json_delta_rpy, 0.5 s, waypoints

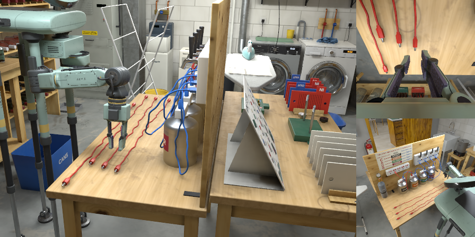R 601 -477 914, 0 -14 -99, 100 2 0, 27. Base. Camera 1012 -1553 1458, -16 92 -36, 98 18 3

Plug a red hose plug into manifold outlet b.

{"arm": {"position": {"x": -1.6, "y": 20.4, "z": -93.0}, "rotation": {"roll": -0.8, "pitch": -0.1, "yaw": -0.9}}, "base": {"forward": 0.1, "left": 0.0, "turn_left": 0.0}}
